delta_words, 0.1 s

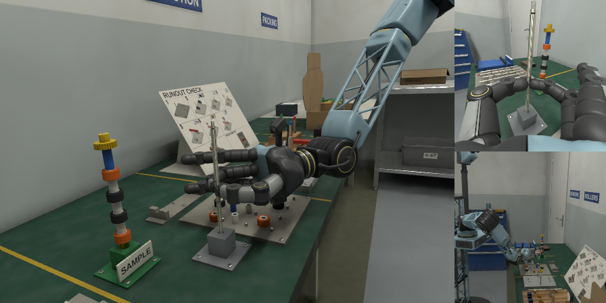R -35 194 463, -87 0 -49, -49 0 87, 0, tips 0 -16 157, 30 98 176, 0 8 160, -30 98 176. Camera 1079, -2 27 96, 100 7 0

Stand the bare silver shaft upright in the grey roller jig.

R down 3 tipaway 0 close 1t500511494i500500500m500482489r500500500
